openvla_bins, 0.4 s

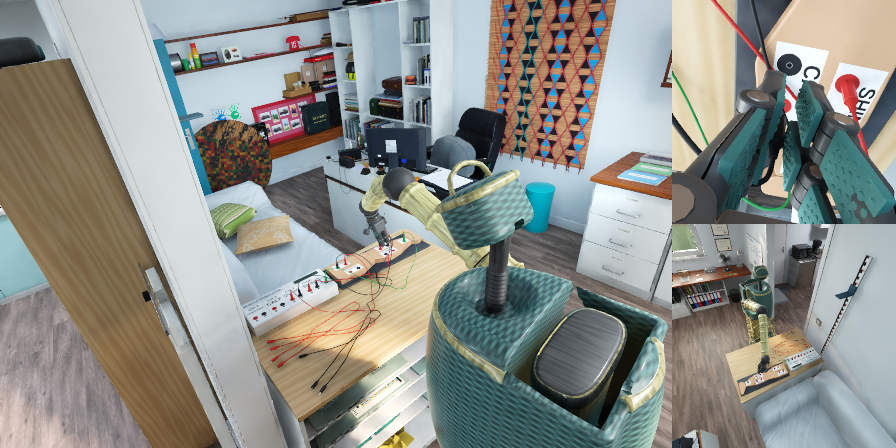R 240 87 1896, 39 75 54, -42 -38 83, 11. Base. Camera 1954, -13 -87 -48

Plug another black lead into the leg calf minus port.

118 149 133 128 128 129 0 128 128 128
